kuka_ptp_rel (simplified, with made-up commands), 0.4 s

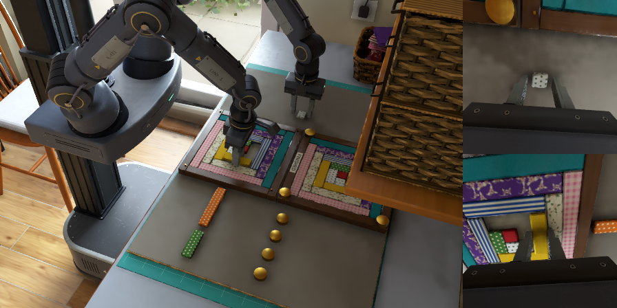R joints -21 50 -8 98 -17 43 30, 453 -82 791, -8 0 -100, 0 -100 0, 24. L joints 3 55 5 80 -33 50 -67, 559 188 773, 0 0 -100, -100 0 0, 40. Torso joints 470. Camera 785 -948 1716, -27 66 -70, 93 37 -1

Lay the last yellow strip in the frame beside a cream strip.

R: PTP_REL {A1 -1.92, A2 -1.00, A3 -2.16, A4 4.50, A5 -2.20, A6 -7.08, A7 2.54}
R: GRIP(0.0)
